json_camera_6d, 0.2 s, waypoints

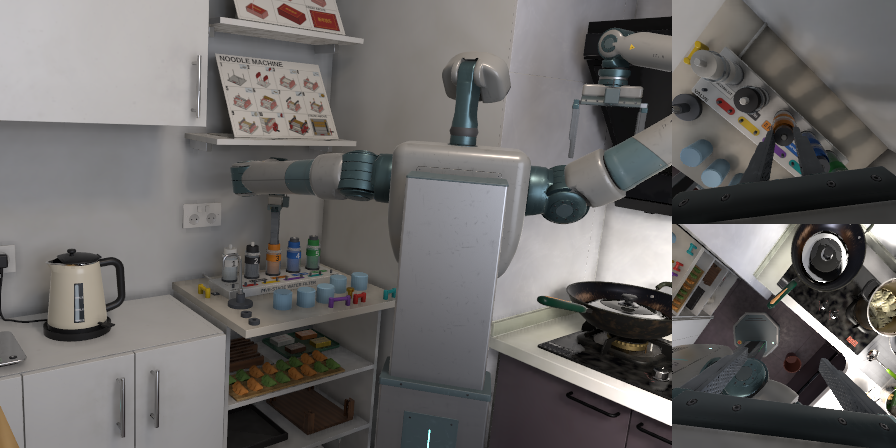R 644 -165 1468, -6 98 19, 93 13 -33, 128. L -220 56 2175, -7 98 20, 2 -20 98, 33. Base. Camera 651, 6 -98 -19
{"right": {"position": [0.644, -0.165, 1.468], "rotation": [0.351, -0.159, 0.923, 0.934, 0.127, -0.334], "gripper": 0.128}, "left": {"position": [-0.220, 0.056, 2.175], "rotation": [-0.998, -0.069, 0.001, 0.015, -0.203, 0.979], "gripper": 0.033}, "base": [0.000, 0.000, 0.000]}

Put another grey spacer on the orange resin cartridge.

{"right": {"position": [0.643, -0.166, 1.470], "rotation": [0.351, -0.157, 0.923, 0.934, 0.125, -0.334], "gripper": 0.128}, "left": {"position": [-0.221, 0.071, 2.178], "rotation": [-0.998, -0.066, 0.001, 0.015, -0.198, 0.980], "gripper": 0.018}, "base": [0.000, 0.000, 0.000]}
